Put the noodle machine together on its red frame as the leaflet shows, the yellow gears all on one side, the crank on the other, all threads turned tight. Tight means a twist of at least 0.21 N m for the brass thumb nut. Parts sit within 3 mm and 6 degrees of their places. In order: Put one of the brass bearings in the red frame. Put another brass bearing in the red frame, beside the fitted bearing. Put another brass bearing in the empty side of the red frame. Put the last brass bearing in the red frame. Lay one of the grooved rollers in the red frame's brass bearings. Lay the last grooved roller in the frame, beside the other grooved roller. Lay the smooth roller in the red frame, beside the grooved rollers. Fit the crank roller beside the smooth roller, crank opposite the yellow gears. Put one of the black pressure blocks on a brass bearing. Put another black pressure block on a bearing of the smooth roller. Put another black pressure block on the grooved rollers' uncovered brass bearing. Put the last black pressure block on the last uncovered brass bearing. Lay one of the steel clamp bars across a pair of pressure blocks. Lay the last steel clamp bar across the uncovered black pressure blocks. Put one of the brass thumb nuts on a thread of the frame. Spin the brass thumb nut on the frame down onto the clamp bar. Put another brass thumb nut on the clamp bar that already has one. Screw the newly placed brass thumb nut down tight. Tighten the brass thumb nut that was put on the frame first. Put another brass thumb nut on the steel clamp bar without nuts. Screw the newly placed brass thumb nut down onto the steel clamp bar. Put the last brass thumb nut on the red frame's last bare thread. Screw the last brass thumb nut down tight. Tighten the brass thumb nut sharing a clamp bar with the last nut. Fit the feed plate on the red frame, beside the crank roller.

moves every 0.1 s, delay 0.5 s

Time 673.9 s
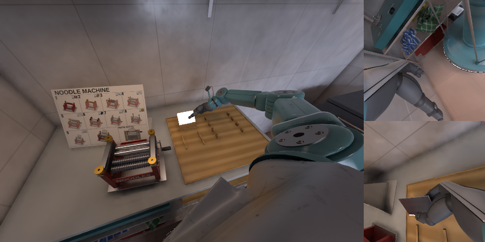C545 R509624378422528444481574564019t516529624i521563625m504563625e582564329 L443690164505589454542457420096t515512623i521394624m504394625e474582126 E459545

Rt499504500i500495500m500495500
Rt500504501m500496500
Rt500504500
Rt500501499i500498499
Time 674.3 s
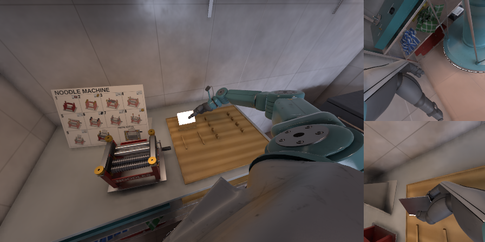C545 R509624378422528444481574564009t516532624i521556626m504557625e582564329 L443690164505589454542457420096t515512623i521394624m504394625e474582126 E459545

Rt501506498i500494498m500497498
Rt501511496i499491497m501495497
Rt502514495i499490496m501494497
Ri499491496
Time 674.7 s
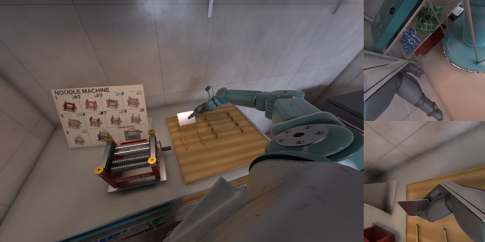C545 R509624378422528444481574564001t515536625i521551626m504552626e582564329 L443690164505589454542457420096t515512623i521394624m504394625e474582125 E459545

R500499500t502514495
R500497500
R500493501
R500488501
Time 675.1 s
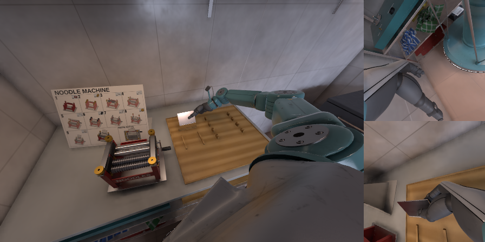C545 R509624378422528444481574564000t515537624i521549625m504551625e582564329 L443690164505589454542457421096t515512623i521394624m504394625e474582125 E459545

R499482499
R497477496
R492472490
R486469483500501499500
R479467476501501499500
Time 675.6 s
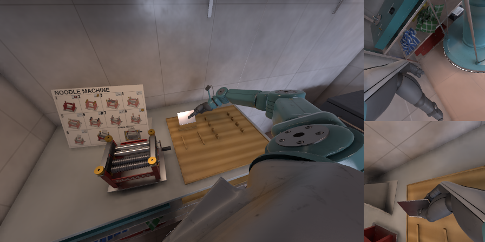C545 R509622378422528444481574564000t515538624i521549625m505551625e582564329 L443690164505589454542457421096t515512623i521394624m504394625e474582125 E459545

R474465470501501499500
R471465468501501499500
R470465469501501499500
R469464470501501499500
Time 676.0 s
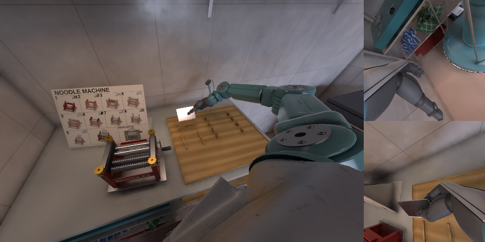C545 R508615377422529444481574564000t515538624i521549625m505551625e586558328 L443690164505589454542457421096t515512623i521394624m504394625e474582125 E459545

R467464472501502499500
R465467472501502498500
R463469473e482503513
R460473473501501499500
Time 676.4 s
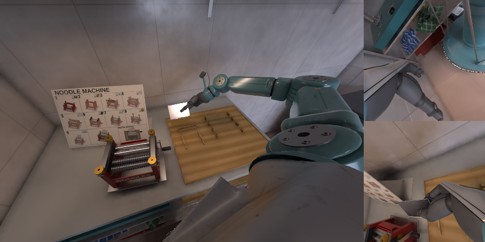C545 R497599365422531446484573566000t515538624i521549625m505551625e592550326 L443690164505589454542457421096t515512623i521394624m504394625e474582126 E459545

R457477474501501499500
R454481475501502498500
R453485477501502498500
R457492480501502499500
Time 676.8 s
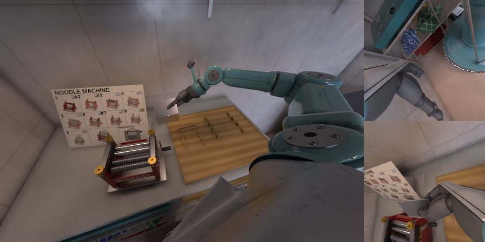C545 R483584352421535449487572568000t515538624i521549625m505551625e590549327 L443690164505589454542457421096t515512623i521394624m504394625e474582126 E459545

R464501484501502499500
R474512489
R484522494
R493528498e496509499
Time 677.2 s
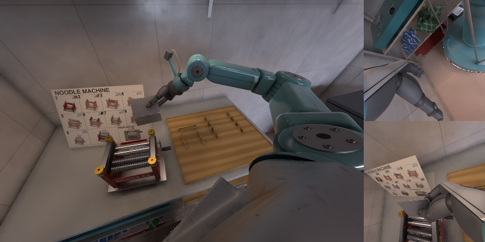C545 R465574341421537451490571570000t515538624i521549625m505551625e576553335 L443690164505589454542457421096t515512623i521394624m504394625e474582126 E459545

R499530499
R501528500500500500500
R501524500
R500516500
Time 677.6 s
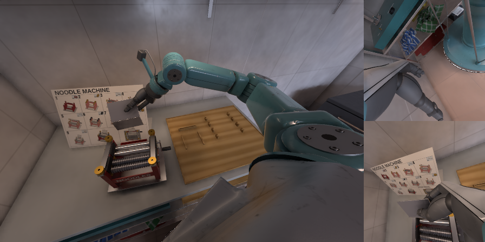C545 R449574334421540453493570571000t515538624i521549625m505551625e559557340 L443690164505589454542456421096t515512623i521394624m504394625e474582126 E459545

R500510500
hold
hold
hold
